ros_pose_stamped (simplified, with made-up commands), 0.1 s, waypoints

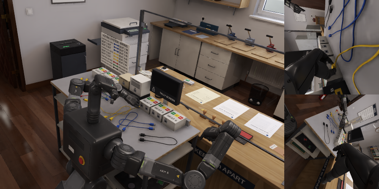R 506 -396 1073, 34 0 -94, 0 100 0, 72, tips 15 -12 123, 15 106 124, 6 44 74, -10 40 66, -22 39 59. L 628 302 908, 71 -4 -70, 4 100 -2, 3, tips 15 -34 124, 16 -60 125, 7 -45 63, -10 -42 56, -22 -42 51. Base. Camera -538 -845 1941, 63 60 -49, 72 -69 9
right_pose: {position: {x: 0.5061, y: -0.3958, z: 1.0729}, orientation: {x: 0.000, y: 0.985, z: 0.000, w: 0.174}}
right_gripper: {position: 0.0718}
right_thumb: {thumb_x: 0.0151, thumb_y: -0.0123, thumb_z: 0.1230}
right_index: {index_x: 0.0153, index_y: 0.1056, index_z: 0.1237}
right_middle: {middle_x: 0.0060, middle_y: 0.0435, middle_z: 0.0742}
right_ring: {ring_x: -0.0098, ring_y: 0.0400, ring_z: 0.0661}
right_little: {little_x: -0.0216, little_y: 0.0387, little_z: 0.0594}
left_pose: {position: {x: 0.6279, y: 0.3019, z: 0.9079}, orientation: {x: 0.016, y: 0.922, z: -0.016, w: 0.386}}
left_gripper: {position: 0.0029}
left_thumb: {thumb_x: 0.0155, thumb_y: -0.0345, thumb_z: 0.1239}
left_index: {index_x: 0.0156, index_y: -0.0600, index_z: 0.1250}
left_middle: {middle_x: 0.0067, middle_y: -0.0447, middle_z: 0.0627}
left_ring: {ring_x: -0.0101, ring_y: -0.0423, ring_z: 0.0560}
left_little: {little_x: -0.0220, little_y: -0.0421, little_z: 0.0507}
base: {forward: 0.0000, left: 0.0000, turn_left: 0.000}

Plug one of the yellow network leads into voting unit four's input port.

right_pose: {position: {x: 0.5061, y: -0.3954, z: 1.0730}, orientation: {x: 0.001, y: 0.985, z: -0.005, w: 0.174}}
right_gripper: {position: 0.0717}
right_thumb: {thumb_x: 0.0149, thumb_y: -0.0120, thumb_z: 0.1231}
right_index: {index_x: 0.0163, index_y: 0.1056, index_z: 0.1242}
right_middle: {middle_x: 0.0059, middle_y: 0.0433, middle_z: 0.0746}
right_ring: {ring_x: -0.0098, ring_y: 0.0401, ring_z: 0.0660}
right_little: {little_x: -0.0214, little_y: 0.0386, little_z: 0.0600}
left_pose: {position: {x: 0.6336, y: 0.3023, z: 0.9074}, orientation: {x: 0.010, y: 0.912, z: -0.008, w: 0.411}}
left_gripper: {position: 0.0000}
left_thumb: {thumb_x: 0.0171, thumb_y: -0.0490, thumb_z: 0.1191}
left_index: {index_x: 0.0181, index_y: -0.0452, index_z: 0.1198}
left_middle: {middle_x: 0.0067, middle_y: -0.0448, middle_z: 0.0634}
left_ring: {ring_x: -0.0097, ring_y: -0.0409, ring_z: 0.0575}
left_little: {little_x: -0.0212, little_y: -0.0409, little_z: 0.0520}
base: {forward: -0.0001, left: -0.0002, turn_left: 0.000}
